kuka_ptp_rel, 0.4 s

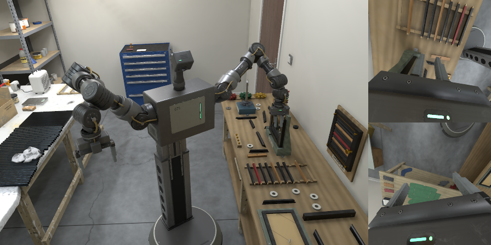R joints -5 140 7 97 -80 49 107, 378 -537 1357, 0 0 -100, 0 100 0, 110. L joints 33 123 -69 120 -39 13 -111, 219 615 1065, 18 -10 -98, -50 -87 0, 26. Torso joints 845. Base. Camera 1284 -655 2001, -76 42 -49, 50 86 -5

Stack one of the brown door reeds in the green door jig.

L: PTP_REL {A1 -5.18, A2 -15.32, A3 9.00, A4 -7.00, A5 -5.35, A6 -7.32, A7 3.41}
